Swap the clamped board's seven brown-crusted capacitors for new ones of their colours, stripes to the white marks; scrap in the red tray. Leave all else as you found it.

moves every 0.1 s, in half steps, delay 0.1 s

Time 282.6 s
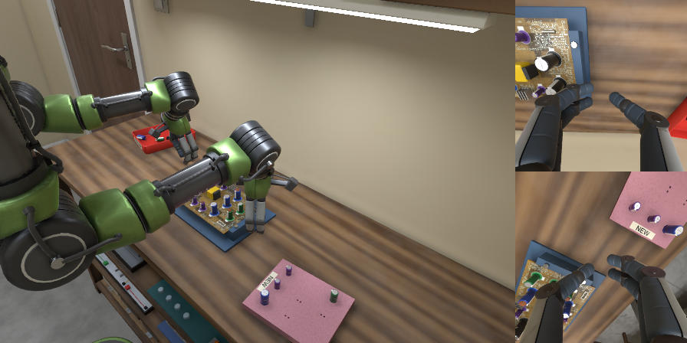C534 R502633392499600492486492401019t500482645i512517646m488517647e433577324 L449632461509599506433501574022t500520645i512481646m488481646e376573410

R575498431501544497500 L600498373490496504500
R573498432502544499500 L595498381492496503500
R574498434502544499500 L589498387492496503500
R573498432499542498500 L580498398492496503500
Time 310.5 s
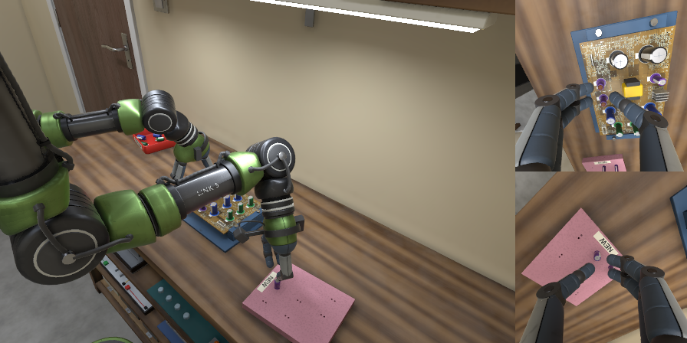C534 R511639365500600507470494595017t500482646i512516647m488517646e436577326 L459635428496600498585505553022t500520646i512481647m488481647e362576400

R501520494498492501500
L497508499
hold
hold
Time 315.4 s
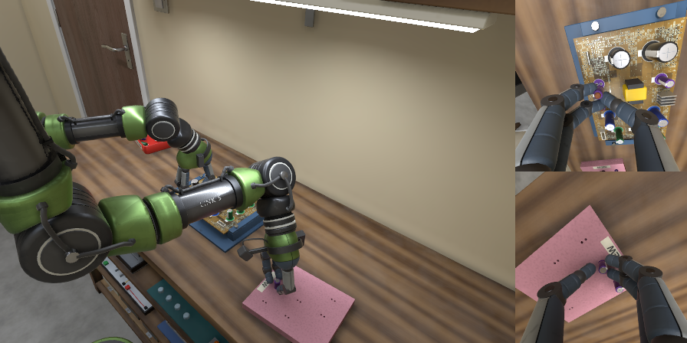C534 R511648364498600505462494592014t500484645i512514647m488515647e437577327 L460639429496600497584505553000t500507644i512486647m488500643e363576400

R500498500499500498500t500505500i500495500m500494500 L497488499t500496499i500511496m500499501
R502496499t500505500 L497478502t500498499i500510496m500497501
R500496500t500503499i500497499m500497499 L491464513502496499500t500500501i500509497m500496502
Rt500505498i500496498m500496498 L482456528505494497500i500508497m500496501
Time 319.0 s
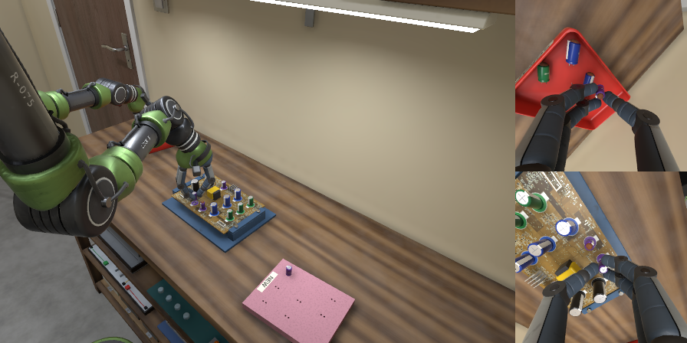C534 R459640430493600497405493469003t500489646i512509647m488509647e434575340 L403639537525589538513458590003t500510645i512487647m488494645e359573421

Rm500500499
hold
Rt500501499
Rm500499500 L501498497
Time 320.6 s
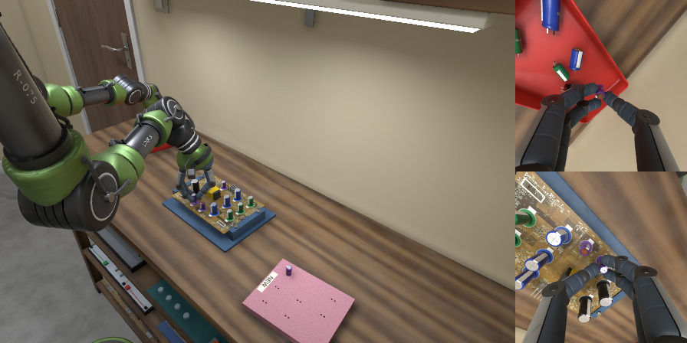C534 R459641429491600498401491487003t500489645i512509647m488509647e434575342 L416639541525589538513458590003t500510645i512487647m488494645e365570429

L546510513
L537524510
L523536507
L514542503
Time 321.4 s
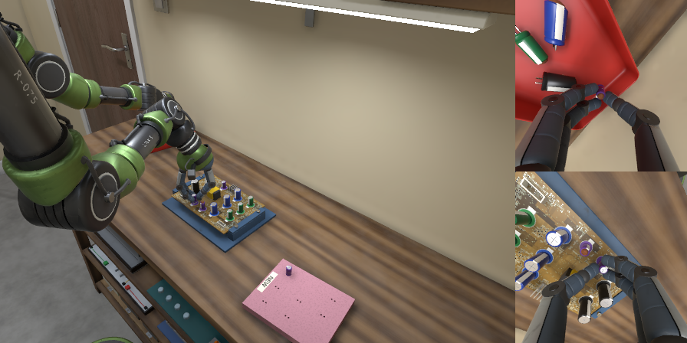C534 R459641429491600498401491487003t500489645i512509647m488509646e434575342 L426648545525589538513458590003t500511645i512488646m488494645e374563441

L495510492
hold
Lt500494498i500498500
Lt500493497
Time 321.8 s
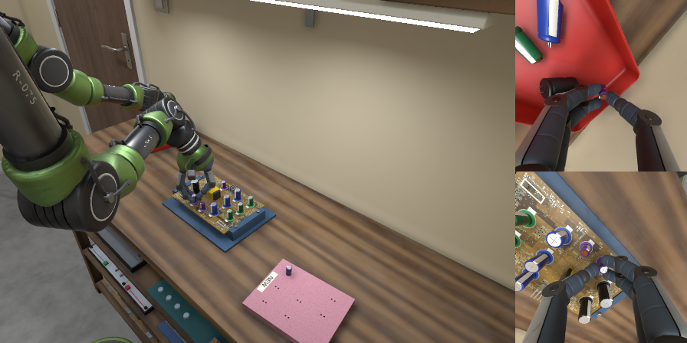C534 R459642429491600499401491487003t500489645i512509647m488509646e434575343 L427648545525589538513458590004t500514646i512492646m488494645e375561443

Lt500492497
R499500498t500505498i500495498m500497499
Rt500506498i500494498m500496499
R499502498
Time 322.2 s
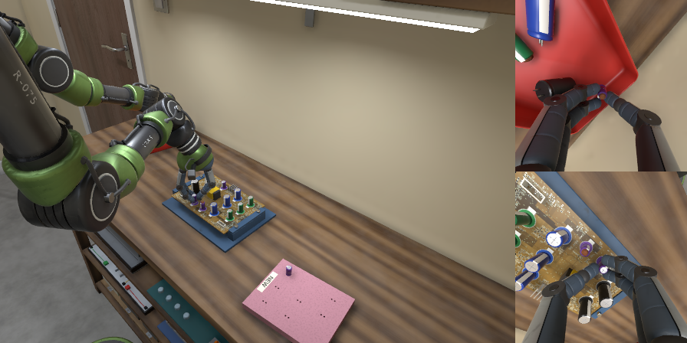C534 R459642429491600499401491487003t500489645i512509646m488509646e434575343 L427649545525589538513458590003t500512645i512490646m488494645e375561443

R499504498
Rt500506498i500495498m500495498
R501506497
R500508496t500507497i500494497m500494497
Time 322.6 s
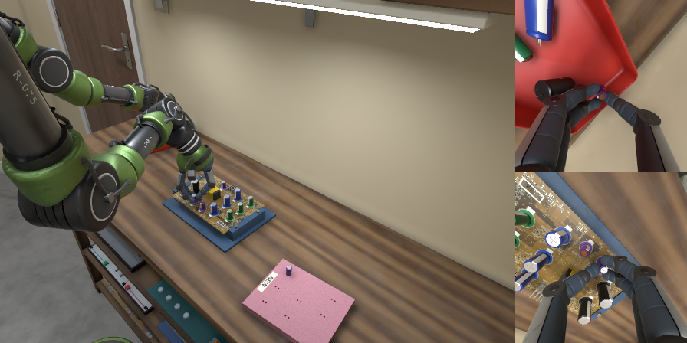C534 R459642429491600499401491487001t500490645i512508646m488508646e434575343 L427649545525589538513458590003t500512645i512490646m488494645e375561443

R500510496
R500510496i500494498
hold
hold
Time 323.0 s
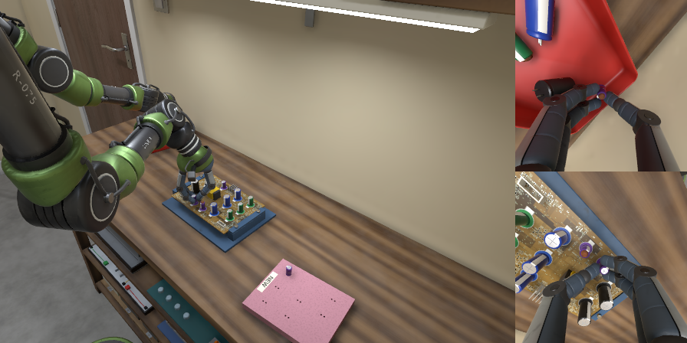C534 R459643429491600499401491487000t500491644i512508646m488508646e434575342 L426649545525589538513458590003t500512645i512490646m488494645e375561443

R498508497
Rt500508497i500494498m500493498
R498510497
R500510496i500494497
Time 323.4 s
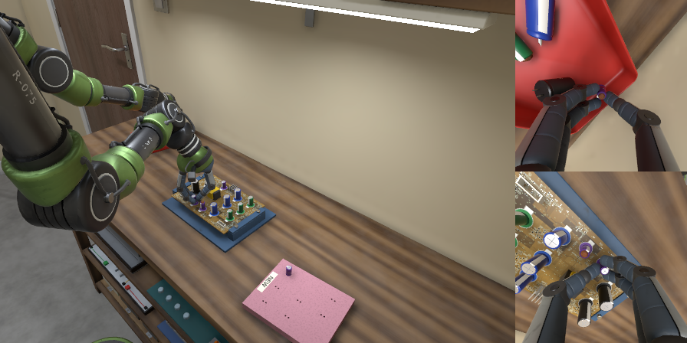C534 R459643429491600499401491487000t500492644i512507646m488508646e434575342 L426649545525589538513458590003t500512645i512489646m488494645e375561443

hold
Rm500492497
hold
hold
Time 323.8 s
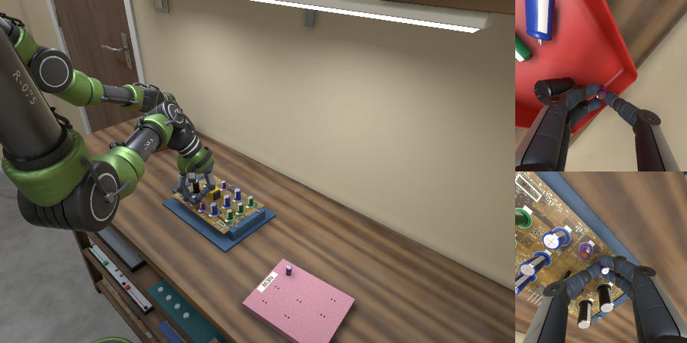C534 R459643429491600499401491487000t500492644i512506645m488508646e434575343 L426649545525589538513458590003t500511645i512489647m488494645e375561443

Rt500506497i500495498m500494497
R498504497t500501500i500501500m500499499
R498502497t500494501i500506501m500505500
R498500497t500492502i500508501m500506501
R498492497t500492501i500509501m500507501
R498480497t500496501i500508501m500506501
R496468498502496496500i500503500m500503500
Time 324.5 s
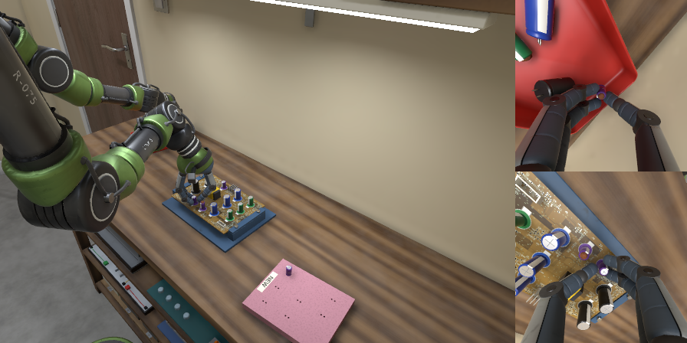C534 R459643429491600499401491487011t500485645i512513646m488513646e434575342 L427649545525589538513458590003t500511645i512489647m488494645e375561443

R492462495504492491500m500501500
R482468495508480479500i500499500m500499500
R476478492509472469500i500499500
R473490491509470466500
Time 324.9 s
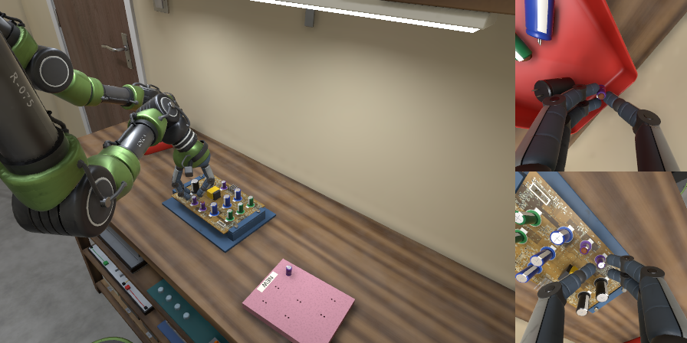C534 R458638428496600500402497482016t500484646i512516646m488516647e433575339 L427649545525589538513458590003t500511645i512489647m488494645e375561443

R477496493507474470500
R485498495504484481500
hold
hold
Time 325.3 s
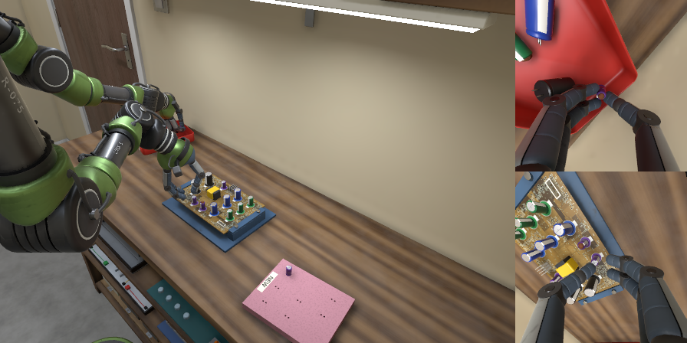C534 R454637427514599505407515467015t500484646i512515646m488515647e431576333 L426649545525589538513458590003t500511645i512489647m488494645e375561443

R500500500
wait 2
R499506498
R498514497
R498518497
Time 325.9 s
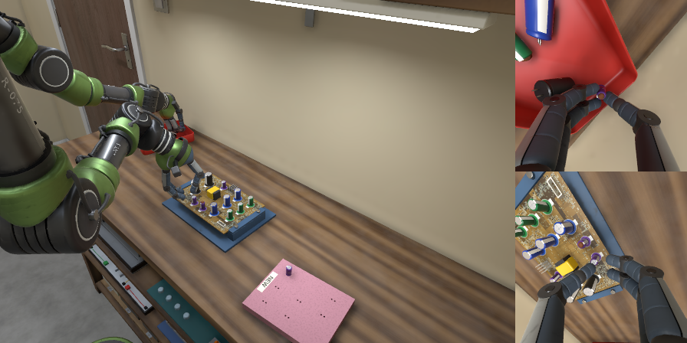C534 R454637428515599505407516467015t500484646i512515646m488515647e431576333 L426649545525589538513458590003t500511645i512489647m488494645e375561443

R499516498
R499512498
R500508500
R501510497
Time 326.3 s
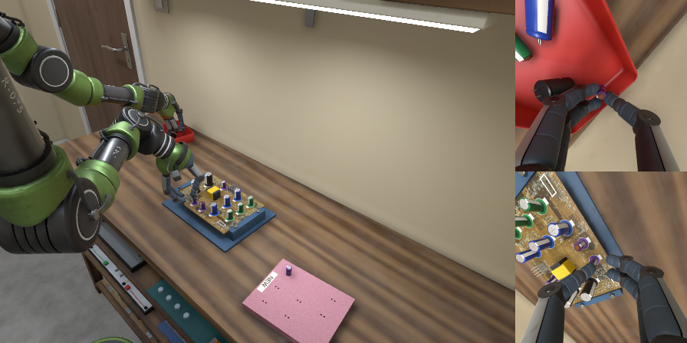C534 R454639427515599505407516467015t500484646i512515646m488515647e431576333 L426649545525589538513458590003t500511645i512489647m488494645e375561443

R501514497
R500514496
R498516497
hold
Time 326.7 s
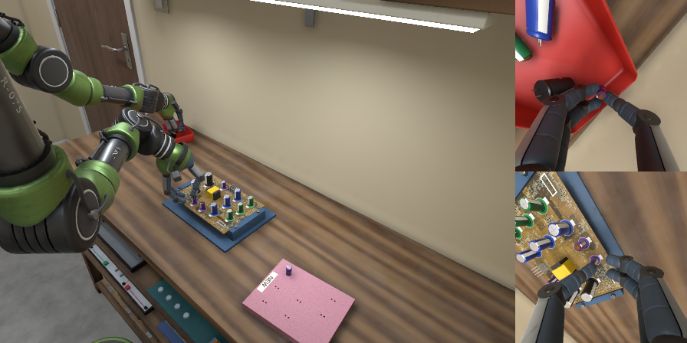C534 R454640427516599506407517467014t500485645i512515646m488515647e431576333 L426649545525589538513458590003t500511645i512489647m488494645e375561443

hold
hold
R498512497 L496502493t500497499
R499506498 L496500493t500501500
R500502500 L496498493t500502500i500498500m500498500
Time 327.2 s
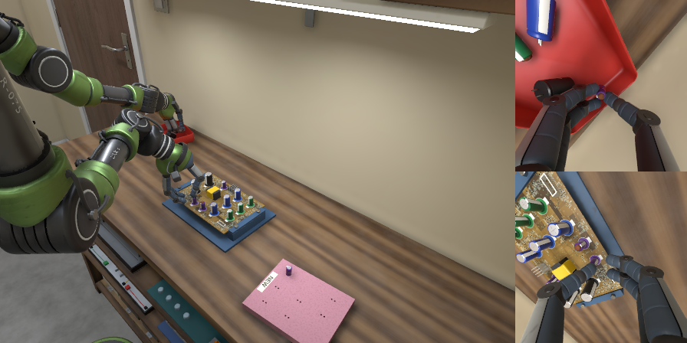C534 R454640427516598506407517467014t500484645i512515646m488515647e431576333 L426649545525589538513458590003t500511645i512489647m488494645e375561443

R500498500 L497494495t500503500i500496500m500497500
R502490499t500499502 L497486495t500504500i500494500m500495500
R502484496 L497474495t500505500i500493500m500493500
R507480493501504502500t500499500 L498460489t500506501i500493501m500493501
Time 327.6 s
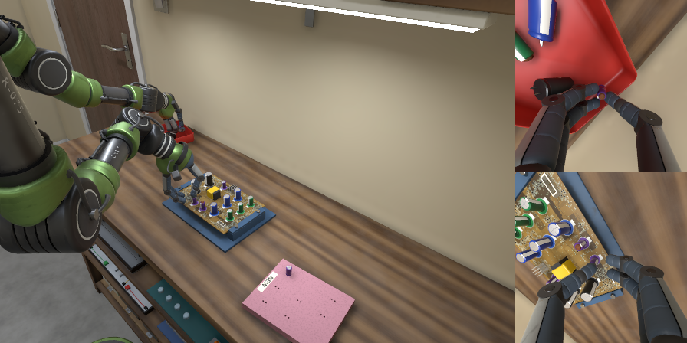C534 R454639428516599505407516467014t500484646i512515646m488515647e431576333 L426648544525589538513458590007t500513645i512488646m488492645e374562442

R511482488501506502500t500500499 L501448483m500494501
R517486482501510502500 L509440466499502503500t500501500i500499500
R524492475501512502500 L519436441496506505500i500501500
R533498470501516502500 L532440411494510509500i500502500
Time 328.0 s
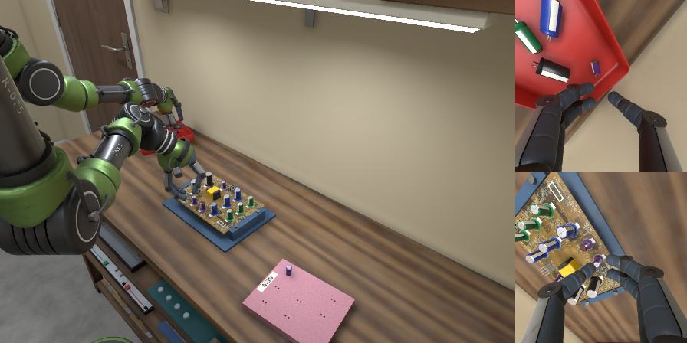C534 R456636426515599505406516470015t500483646i512515646m488515647e431576332 L426641542525589538513458590018t500519646i512482647m488485646e371567435

R541500464502520503500 L541454382490514511500
R550500459504524502500 L547470361489514512500
R557500452505528504500 L552484351487516513500
R563498446503532505500 L555492347487516513500
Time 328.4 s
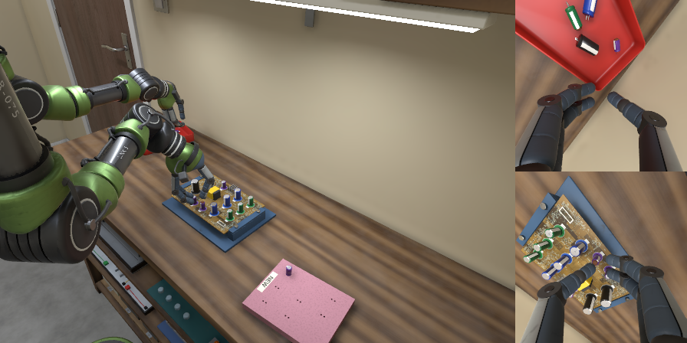C534 R462636421513599505403514480015t500484646i512515646m488515647e432577329 L432633525522592532521463591017t500518645i512483647m488484646e367572421

R568498443503534505500 L554498345485516514500
R569498440503536505500 L554500345485514514500
R570500439503536505500 L554500345485514514500
R571500441502536506500 L555500347485514514500
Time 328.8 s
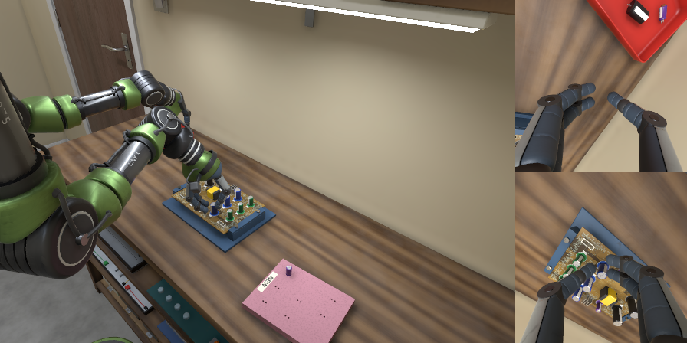C534 R473636411511599505401511500015t500484646i512515646m488515647e432577324 L441632498516596523532472591017t500518645i512483647m488484646e364575410

R571500441502536506500 L555498347484516512500
R570500439502534506500 L553500348484516512500
R570500439502534506500 L553500348484514512500
R571498441502534506500 L552500351484514512500
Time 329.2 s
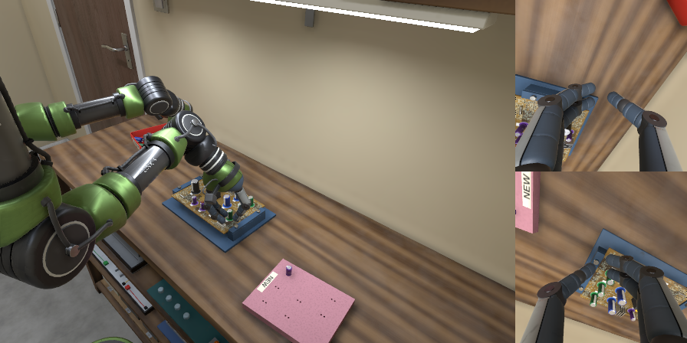C534 R485636401508600504402507521015t500484646i512515646m488515647e431577322 L449632472510598514542483589017t500518645i512483647m488484646e362576404

R571498441499536506500 L549500357484514512500
R571498441500536507500 L549498367485512510500
R570500442500536507500 L544498380486510509500
R570498442500534507500 L539498393488510507500
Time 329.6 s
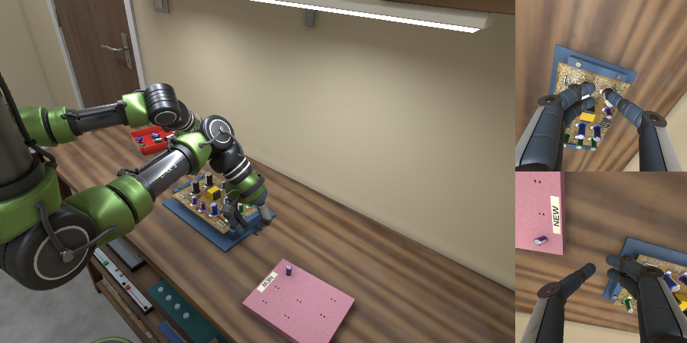C534 R497636391504600504409502541015t500484646i512515646m488515647e432577323 L457632447503600506550493586017t500518645i512483647m488484646e364576402

R566498444500534507500 L533500406488508507500
R561498447500530507500 L528500421489508505500
R555498453499528506500 L521500437490506504500
R548500460499524506500 L514508451
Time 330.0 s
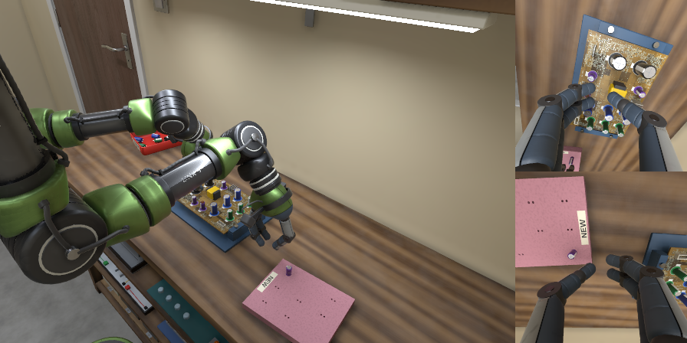C534 R509636381500600504419498558015t500484646i512515646m488515647e435577326 L464632430499600499554501584017t500518645i512483647m488484646e369575401

R540506465498520504500 L509520466497502502500
R532516472499516503500 L507536477497502502500
R524528478499514503500 L502546489
R516534485 L500548493
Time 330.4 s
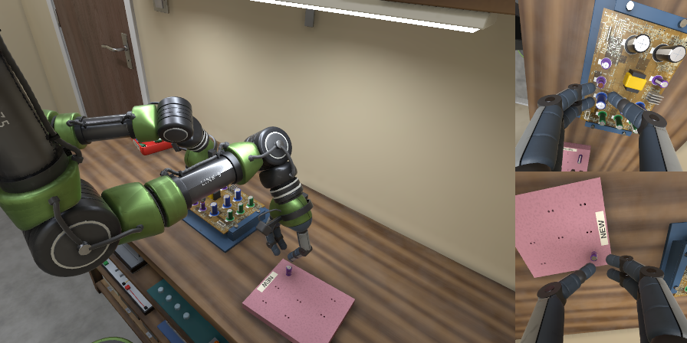C534 R516637375497600503427496568015t500484646i512515646m488515647e439576329 L466635422497600497556504583017t500518645i512483647m488484646e372574400

R509532492500506500500 L498542497
R504524495 L499528498
L497514499
hold
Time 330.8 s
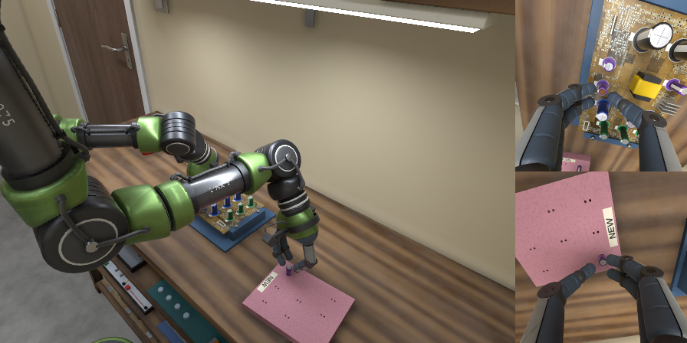C534 R519643373496600504430495571015t500484646i512515646m488515647e441576330 L466643422497600496556505583017t500518645i512483647m488484646e373574400

R497500499
hold
R497500499
hold
L498500501
R496498500
L497500502
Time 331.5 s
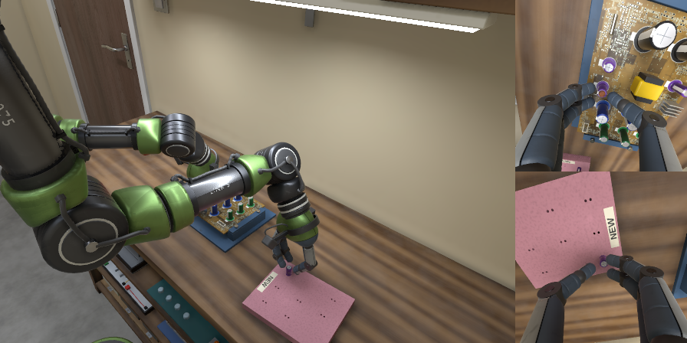C534 R519644372497600504430495571015t500484646i512515646m488515647e441576330 L466643422497600496556505583017t500518645i512483647m488484646e373574400

hold
hold
L497500499
hold
hold
